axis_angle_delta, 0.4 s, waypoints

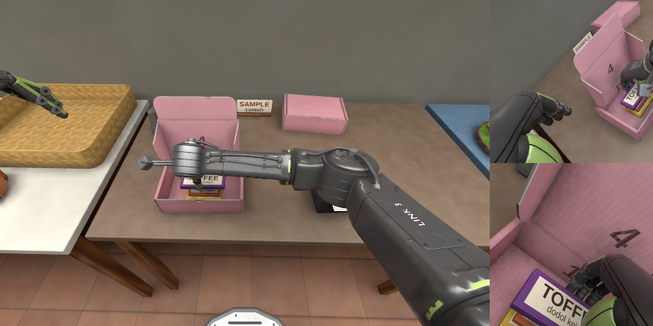R 489 129 74, -1 0 -100, 100 1 -1, 45, tips 15 16 124, 21 76 125, 4 76 125, -12 76 122, -28 73 109. L 393 379 345, -7 -15 -99, -90 43 0, 96, tips 15 12 123, 21 -104 125, 4 -107 125, -13 -107 122, -28 -103 103. Base. Head 0 49. Camera 101 4 592, 66 0 -75, 0 -100 0

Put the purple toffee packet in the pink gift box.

right position: 0.1 0.1 -2.6; rotation: 0.39 -0.87 0.29 0.2; gripper: 3.0; thumb: 0.0 1.2 -0.2; index: 0.0 -0.7 -0.1; middle: -0.1 -0.4 -0.1; ring: 0.0 -0.1 0.0; little: 0.0 -0.1 0.0
left position: 0.0 0.0 0.0; thumb: 0.0 0.0 0.0; index: 0.0 -0.1 0.0; middle: 0.0 0.1 0.0; ring: 0.0 0.0 0.0; little: 0.0 -0.1 0.0
base: 0.0 0.0 0.0
